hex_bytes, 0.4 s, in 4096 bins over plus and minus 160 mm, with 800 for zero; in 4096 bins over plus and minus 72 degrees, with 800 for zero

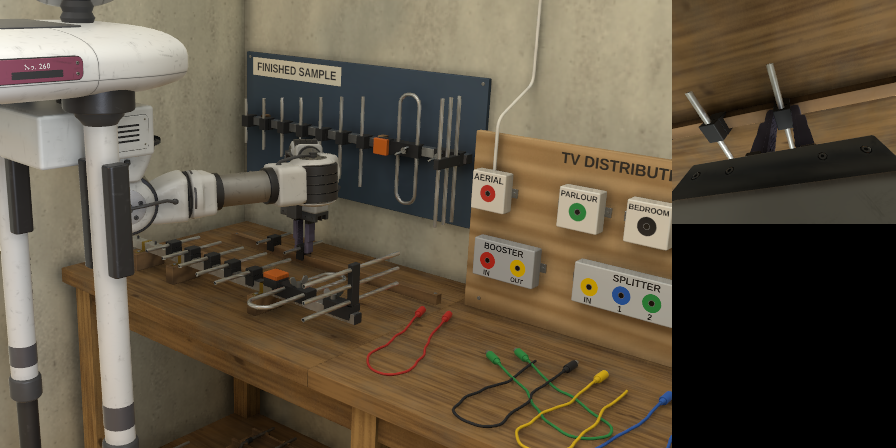R -58 626 2007, 0 100 0, 76 0 -65, 21. Base. Camera 665, 1 27 96, 100 -3 0

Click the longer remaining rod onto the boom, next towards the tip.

723760679800800800FFD800800800
